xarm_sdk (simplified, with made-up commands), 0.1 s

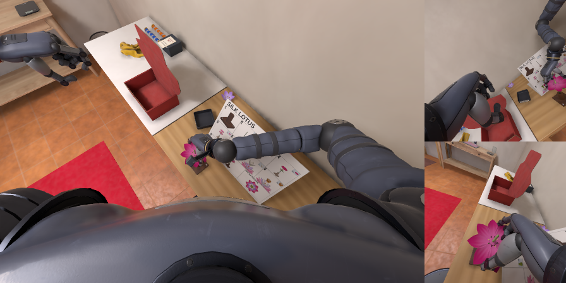R 337 73 182, -12 25 -96, 88 48 1, 65, tips 15 -8 124, 15 100 125, 6 43 71, -10 40 63, -21 39 57. L 443 346 494, 15 -31 -94, -48 81 -35, 17, tips 17 -25 107, 17 -69 108, 6 -44 75, -10 -40 66, -21 -39 59. Base. Head 0 66. Camera 110 0 805, 41 0 -91, 0 -100 0
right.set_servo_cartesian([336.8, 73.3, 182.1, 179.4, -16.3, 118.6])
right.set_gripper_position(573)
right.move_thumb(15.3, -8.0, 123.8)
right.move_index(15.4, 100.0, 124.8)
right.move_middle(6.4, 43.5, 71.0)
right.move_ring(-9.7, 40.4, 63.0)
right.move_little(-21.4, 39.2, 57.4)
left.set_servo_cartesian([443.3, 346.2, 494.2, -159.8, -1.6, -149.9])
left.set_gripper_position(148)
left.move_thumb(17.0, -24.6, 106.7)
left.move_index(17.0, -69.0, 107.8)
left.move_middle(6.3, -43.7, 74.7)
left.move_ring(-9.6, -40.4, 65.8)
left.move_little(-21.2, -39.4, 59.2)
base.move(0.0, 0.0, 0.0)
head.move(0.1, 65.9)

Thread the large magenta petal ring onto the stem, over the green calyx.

right.set_servo_cartesian([336.9, 73.4, 180.0, 179.3, -16.3, 118.6])
right.set_gripper_position(441)
right.move_thumb(15.3, -5.0, 124.8)
right.move_index(15.3, 98.0, 125.8)
right.move_middle(6.4, 43.5, 70.0)
right.move_ring(-9.8, 40.4, 62.7)
right.move_little(-21.4, 39.2, 56.4)
left.set_servo_cartesian([443.3, 346.2, 494.3, -159.8, -1.6, -150.0])
left.move_thumb(16.9, -24.7, 106.7)
left.move_index(16.6, -69.4, 107.7)
left.move_middle(6.3, -43.7, 74.8)
left.move_ring(-9.6, -40.3, 65.1)
left.move_little(-21.0, -39.4, 59.2)
base.move(0.1, 0.0, 0.0)
head.move(0.2, 65.9)
